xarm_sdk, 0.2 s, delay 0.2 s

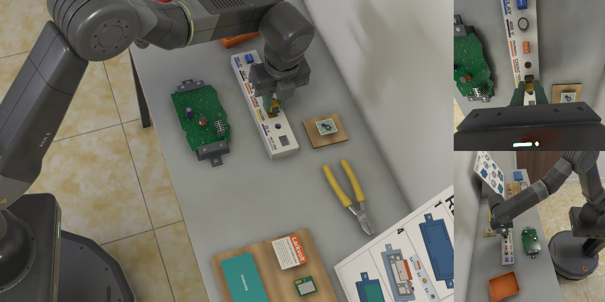R 635 254 60, -2 0 -100, 97 22 -2, 20. Camera 446 -437 1091, 7 49 -87, 100 -9 3
arm.set_servo_cartesian([634.8, 253.6, 60.4, -178.9, -0.1, 102.9])
arm.set_gripper_position(151)

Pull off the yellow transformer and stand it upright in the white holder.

arm.set_servo_cartesian([635.0, 253.9, 52.1, -178.9, -0.1, 102.8])
arm.set_gripper_position(0)
